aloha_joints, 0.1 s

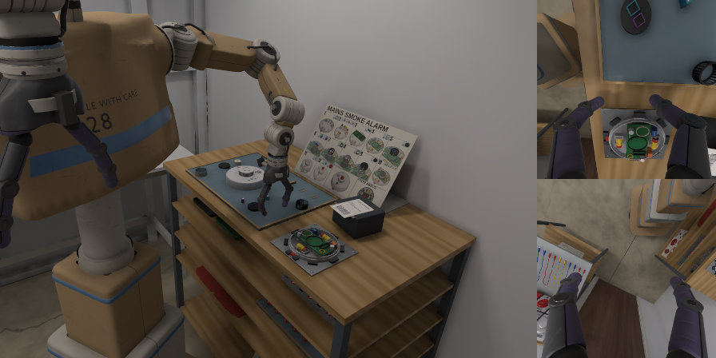R joints 151 41 -115 121 -84 47 73, 291 -287 464, 0 0 -100, 0 100 0, 126, tips 0 -74 146, 0 74 147. L joints 65 71 -102 110 -58 -19 10, 253 430 74, 0 0 -100, 39 92 0, 66, tips 0 42 146, 0 -41 147. Torso joints 678. Base. Camera 666 -552 707, -36 82 -45, 90 43 5
[1.133, 1.248, -1.775, 1.914, -1.009, -0.329, 0.181, 0.52, 0.000, 0.042, 0.146, 0.000, -0.041, 0.147, 2.630, 0.714, -1.998, 2.115, -1.465, 0.814, 1.273, 1.00, 0.000, -0.074, 0.146, 0.000, 0.074, 0.147, 0.678, 0.000, 0.000, 0.000]

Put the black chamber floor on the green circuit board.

[1.050, 1.423, -1.796, 1.983, -0.889, -0.344, 0.120, 0.52, 0.000, 0.042, 0.146, 0.000, -0.041, 0.147, 2.629, 0.713, -1.999, 2.114, -1.465, 0.813, 1.272, 1.00, 0.000, -0.074, 0.146, 0.000, 0.074, 0.147, 0.678, 0.000, 0.000, 0.000]
